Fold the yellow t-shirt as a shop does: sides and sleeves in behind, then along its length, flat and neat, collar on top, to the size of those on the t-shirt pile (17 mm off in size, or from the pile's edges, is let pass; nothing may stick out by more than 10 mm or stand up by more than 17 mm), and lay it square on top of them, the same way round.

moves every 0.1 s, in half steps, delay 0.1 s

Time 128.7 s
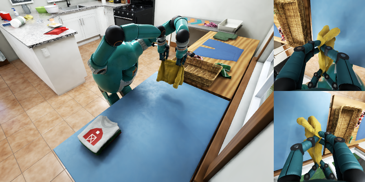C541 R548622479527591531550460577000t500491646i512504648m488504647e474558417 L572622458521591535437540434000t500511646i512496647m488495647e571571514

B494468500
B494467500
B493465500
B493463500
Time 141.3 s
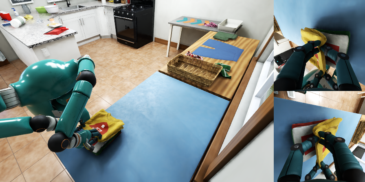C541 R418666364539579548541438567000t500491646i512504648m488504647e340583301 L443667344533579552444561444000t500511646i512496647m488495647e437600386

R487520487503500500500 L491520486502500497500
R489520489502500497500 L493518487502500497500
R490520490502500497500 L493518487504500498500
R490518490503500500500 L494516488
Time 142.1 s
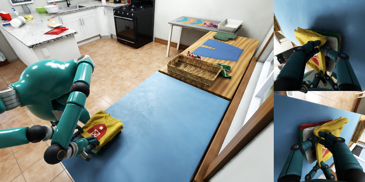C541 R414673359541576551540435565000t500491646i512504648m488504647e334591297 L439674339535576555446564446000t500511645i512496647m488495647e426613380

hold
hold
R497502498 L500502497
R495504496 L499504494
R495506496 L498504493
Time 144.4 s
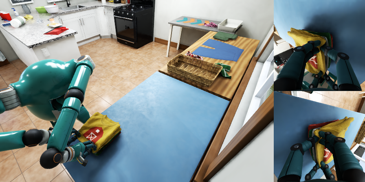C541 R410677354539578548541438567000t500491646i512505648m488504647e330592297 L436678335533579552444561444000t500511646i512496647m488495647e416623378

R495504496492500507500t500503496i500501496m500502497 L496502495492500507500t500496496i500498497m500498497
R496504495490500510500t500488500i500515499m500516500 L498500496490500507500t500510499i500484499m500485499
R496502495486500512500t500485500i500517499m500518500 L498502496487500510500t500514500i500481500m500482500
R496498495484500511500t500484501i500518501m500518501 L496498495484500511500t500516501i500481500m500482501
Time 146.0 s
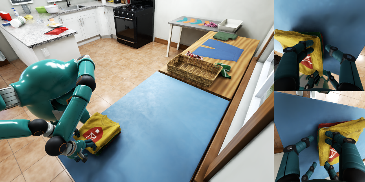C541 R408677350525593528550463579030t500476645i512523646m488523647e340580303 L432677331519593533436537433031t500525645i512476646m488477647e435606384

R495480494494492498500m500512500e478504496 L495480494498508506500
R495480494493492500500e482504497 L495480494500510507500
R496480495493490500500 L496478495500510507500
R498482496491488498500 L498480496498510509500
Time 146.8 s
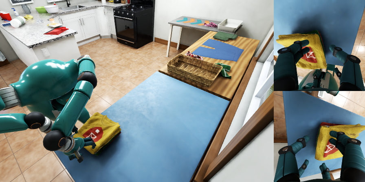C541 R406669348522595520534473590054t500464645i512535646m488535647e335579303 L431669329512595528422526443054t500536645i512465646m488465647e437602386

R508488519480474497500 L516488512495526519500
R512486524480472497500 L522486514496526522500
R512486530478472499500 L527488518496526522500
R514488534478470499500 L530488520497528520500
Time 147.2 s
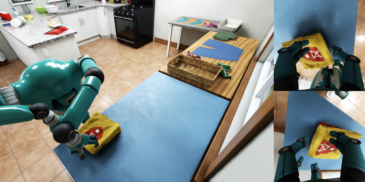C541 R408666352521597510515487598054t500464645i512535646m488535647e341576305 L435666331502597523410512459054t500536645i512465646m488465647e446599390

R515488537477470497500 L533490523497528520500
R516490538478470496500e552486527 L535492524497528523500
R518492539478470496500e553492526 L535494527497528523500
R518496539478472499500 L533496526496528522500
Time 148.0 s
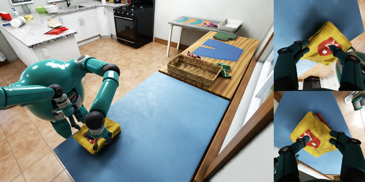C541 R415663368526596487472520594054t500464645i512535646m488535647e364569319 L448664342480596521402480500054t500536645i512465646m488465647e465601404

R516502535480474497500e552510530 L529504525498524519500
R516506535481474498500e549506538 L529506525498524519500
R514506534482474497500e543500543 L529508525497524518500
R517506533482476497500e544506541 L529506525497524518500
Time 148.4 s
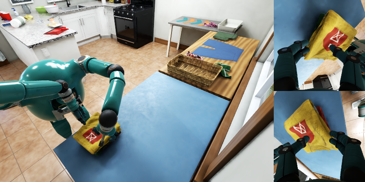C541 R418664375531593479455534583054t500464645i512535646m488535647e376570327 L454665347470593523408466518054t500536645i512465646m488465647e470605408

R516508535482476497500e546518535 L526508525497522518500
R516510532484478498500e542516537 L526510525498522516500
R514510531484480498500e536508542 L527510523498520516500
R514508531484480498500e531502549 L524508521498520516500
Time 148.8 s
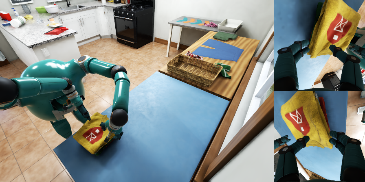C541 R421666382537589473443544569054t500464645i512535646m488535647e385573336 L460666352463589526417456534054t500536645i512465646m488465647e473609412

R512510530486480499500e529504545 L523512523499518514500
R512510527486482499500e530514533 L521510521499518512500
R512512524487482497500e530528523 L520512520499516512500
R510510523490484497500e524524521 L518512516499514512500
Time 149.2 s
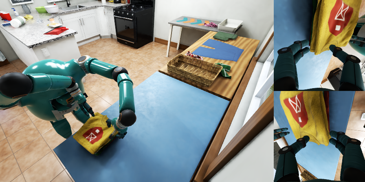C541 R424668389542585469434552555054t500464645i512535646m488535647e391574345 L464669357458585530427448545054t500536645i512465646m488465647e475612413

R506504515 L511504511
hold
R500502500500500500500 L500500500500500500500
hold
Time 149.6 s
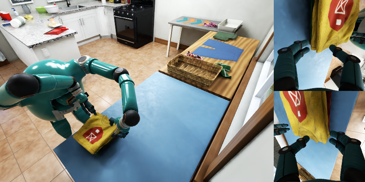C541 R425669391545584468432555549054t500464645i512535646m488535647e395577348 L466669359456584532432445549054t500536645i512465646m488465647e476614414

hold
R499504494 L494506501
R499510489 L489510501
R501512486 L487512500
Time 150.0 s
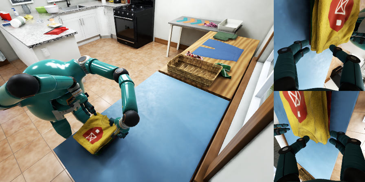C541 R425670390545584468432555549054t500464645i512535646m488535647e395577348 L465670359456584532432445549054t500536645i512465646m488465647e476615414

R503512487 L486510502
R503512487 L486510505
R504510488 L486510505
R507508490 L488510506
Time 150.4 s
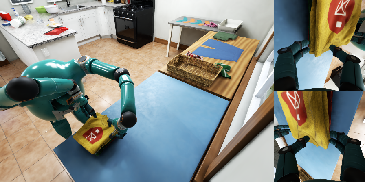C541 R426672387544584468432555549054t500464645i512535646m488535647e395579345 L463672360456584532432445549054t500536645i512465646m488465647e477615415

R512508491 L490510507
R512506491 L490508507
R510502493 L490506507
R510500493 L491502506
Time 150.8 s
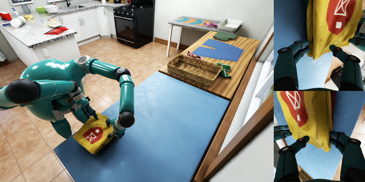C541 R428674386544584468432554549054t500464645i512535646m488535647e395581344 L460674361456584532432445549054t500536645i512465646m488465647e478616417

R510500493 L491500506
R508498493 L494498505
R506496495 L494498505
R505496496 L494498505
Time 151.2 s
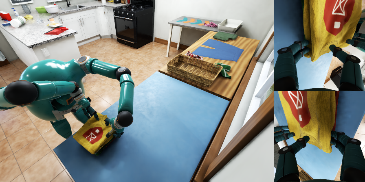C541 R430673384544584468432555549054t500464645i512535646m488536647e395581342 L458674362456584532432445549054t500536645i512465646m488465647e479616418

R505496496 L495498504
R504498498 L496498502
hold
hold
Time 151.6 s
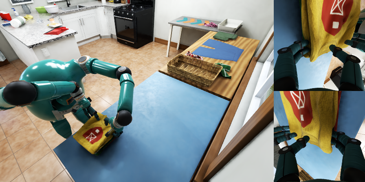C541 R431673384545584468432555549054t500464645i512535646m488536647e394581341 L457674363456584532432445549054t500536645i512464646m488465647e479616419

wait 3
R504500498 L498500503e500492503
R506500495 L496502505
R509500494 L495502506
R509502494 L493504510
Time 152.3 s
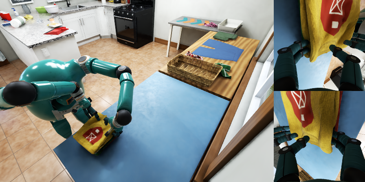C541 R432673383545584468432555549054t500464645i512535646m488536647e394581341 L457674364456584532432445549054t500536645i512464646m488465647e479614420

R509502494 L493502510
R509500494 L493502510
R509500494e498494503 L494502508
R509500494e497494500 L494502508
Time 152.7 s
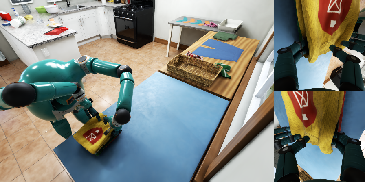C541 R434673382545584469432554549054t500464645i512535646m488536647e394581340 L455674365456584532432446549054t500536645i512464646m488465646e480614422

Lm500499500
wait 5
Li500500501m500499501
hold
R499500502 L501500498
R495500504 L505500496
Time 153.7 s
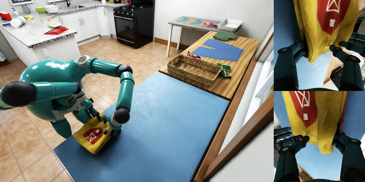C541 R435673382545584469432555549054t500464645i512535646m488536647e393581340 L455674366456584532432446549054t500536645i512465647m488465647e481614423

R490500507 L510500493
R486500509 L514500491i500499500m500498500
R484498511 L517498488
R485496513 L518496486
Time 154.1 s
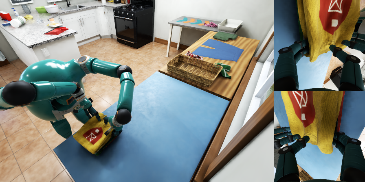C541 R433673383545584469432555549054t500464645i512535646m488536647e394581341 L457674365455584532432445549054t500536645i512465647m488465647e480615421

R482494517 L518492486
R483492519 L521490486m500500499
R483492519 L523490487
R485490519 L523488487
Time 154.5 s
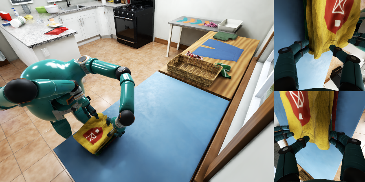C541 R429672386545584468432555549054t500464645i512535646m488536647e394580344 L461673362455584532432445549055t500536645i512464647m488464647e478615418

R487490517 L520488487
R488490516 L517486491
R492492514e499488517 L513490493
R497496508e499490512
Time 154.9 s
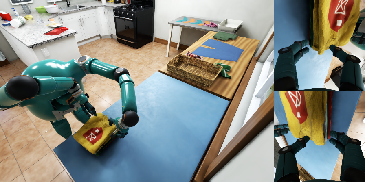C541 R426670390545584468432555549054t500464645i512535646m488536647e395578347 L465670359455584532432445549055t500536645i512464647m488464646e476615415

Re499498504
R500500500 L500500500
hold
hold
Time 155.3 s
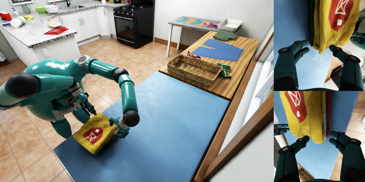C541 R425669391544584468432554549054t500464645i512535646m488536647e395577348 L466670359456584532432445549055t500536645i512464647m488464646e476615414

R500492500500502500500t500503500i500497500m500497500 L502492501500494500500t500497500i500504499m500503500
R500486500500504500500t500511500i500489500m500488500 L502484504500486500500t500489500i500512499m500511500
R502480501500506500500t500506499i500496499m500495499 L502478504498482499500m500512500
R502480501500506500500t500502500i500498500m500498500 L501478506498482499500t500494499i500505499m500504500
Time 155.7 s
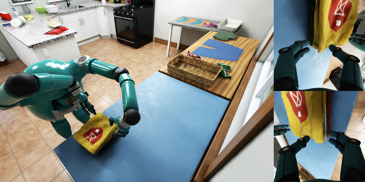C541 R425667391544584468433555550049t500467645i512533646m488533647e394576348 L466668359454584530430445545049t500533645i512468647m488467646e477614415

R503478502500506500500t500504500i500495500m500495500 L502474507500480500500t500498500i500502500m500501500
R502478501502508501500t500504501i500496501m500496501 L504474508501478498500t500496499i500503500m500502500
R503476502502508501500 L504476508501476498500t500487497i500510498m500510498
R504476501500508500500t500504499i500497499m500496499e498500493 L504476508500476500500t500499500i500501500m500501500e513478533
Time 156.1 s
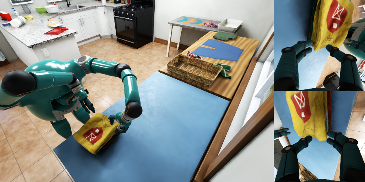C541 R425663391542584466435554554037t500473645i512527646m488527647e392574348 L467662360451584522423446534036t500526645i512474646m488473646e479611421

R503476502500508500500t500514496i500489497m500489497e502508491 L506478509500474500500t500492498i500507499m500507499
R503478502500510500500t500501500i500498500m500499500e503508492 L504480511500474500500t500506502i500496501m500498501
R503478502500510500500t500497501 L506484512500472500500i500497501
R503480502500510500500t500493502 L509486512498470499500
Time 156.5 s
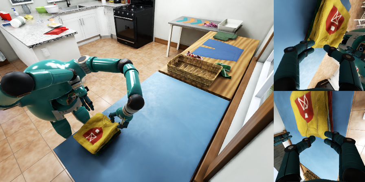C541 R426658392540584464439554558020t500482643i512520645m488519645e392574347 L468658362448584513418446519023t500519644i512480645m488479646e482607428

R505480504503512500500 L507490513498468499500
R504480505503512500500 L507492513500466500500
R504480505500512500500 L509492514500464500500
R504480505500512500500 L509492514501464498500
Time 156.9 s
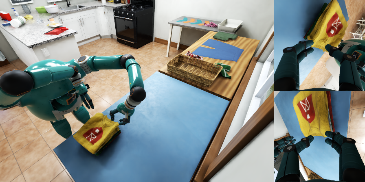C541 R427653392537585462444553564031t500475645i512523647m488524647e392573347 L469655364447585501415447499031t500525645i512476646m488476646e485605438

R505480506500514500500 L509492517500464497500
R506480505502514501500 L511494519498464499500
R506482505502512501500 L513494520500464500500
R506484505501512498500 L513496520500466500500e500484553
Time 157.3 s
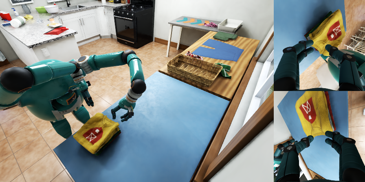C541 R428649394532585459450552569031t500475645i512523647m488524647e391571350 L472654368450586486418448476031t500525645i512476646m488476646e487603450

R507484508501512498500 L512496517500466497500
R507484508500512500500 L511494519500466497500
R505486506502512501500 L513496520500468500500
R507488508502512501500 L515498519500470500500
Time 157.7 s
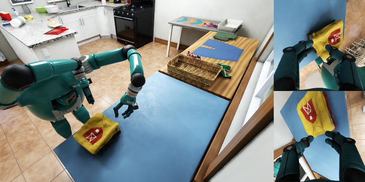C541 R429645395528586457456552574031t500475645i512523647m488524647e392570353 L475653371456586474426449456031t500525645i512476646m488476646e487600461

R507490508500510500500 L514498518500472500500
R505490506501510498500 L511498519500472500500
R505490506501510498500 L512498517501474498500
R505492506500508500500 L513498515500476497500
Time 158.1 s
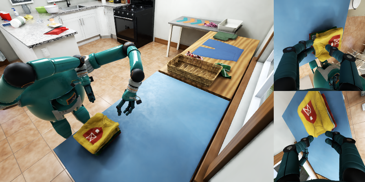C541 R430643397524586455463551578031t500475645i512523647m488524647e392570356 L478652376464586465439449439031t500525645i512476646m488476646e485598472

R506494505500508500500 L512498514498476499500
R505494504500508500500 L509500514500480500500
L504500508500488500500
hold
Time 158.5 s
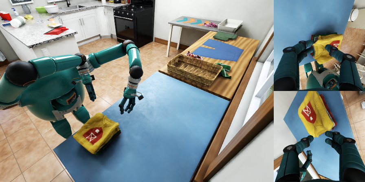C541 R431641398522586454468551580031t500475645i512523647m488524647e392569357 L480652378470586460448450431031t500525645i512476646m488476646e484598476

R500500500
hold
hold
R499500502502498501500
R499504504503498502500
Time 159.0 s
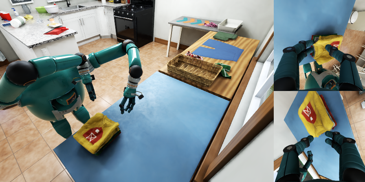C541 R431641398522586454468551580031t500475645i512523647m488524647e392569357 L481652379471586459450450430031t500525645i512476646m488476646e484598477

R497506508506496505500e497496500
R494508511507494508500e496494502
R493510515510492510500e496494499
R491514521514490511500e497496498
